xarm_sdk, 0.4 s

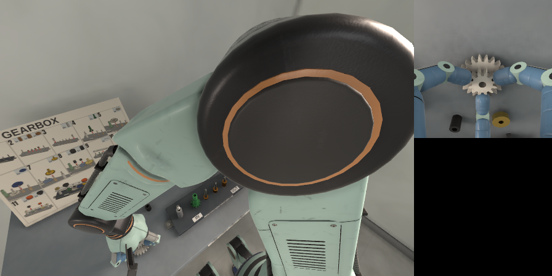R 266 247 17, 0 1 -100, 63 78 1, 28, tips 0 -23 132, 19 11 132, -19 10 132. Base. Camera 46 161 569, 58 -43 -69, -60 -80 0
arm.set_servo_cartesian([266.2, 247.4, 16.5, 179.7, -0.1, 141.3])
arm.set_gripper_position(169)
arm.move_thumb(0.0, -23.3, 131.8)
arm.move_index(19.2, 10.6, 131.8)
arm.move_middle(-18.6, 10.4, 132.1)
base.move(0.0, 0.0, 0.0)

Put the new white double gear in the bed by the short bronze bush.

arm.set_servo_cartesian([265.8, 207.1, 79.4, 179.6, -0.1, 143.9])
arm.set_gripper_position(81)
arm.move_thumb(0.0, -20.3, 130.8)
arm.move_index(14.2, 8.6, 129.9)
arm.move_middle(-14.6, 8.4, 130.1)
